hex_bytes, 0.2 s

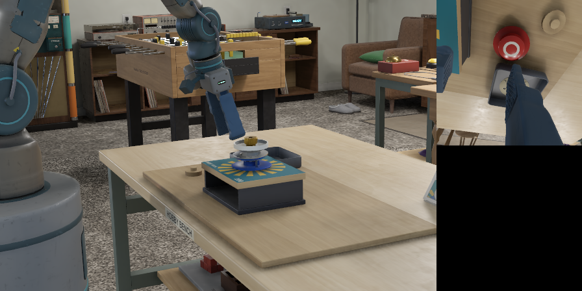R 4 332 1635, 20 97 13, -36 -5 93, 68. Camera 460, -1 22 98, 100 4 0

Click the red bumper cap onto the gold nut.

8748EB9C370C79E5523DF
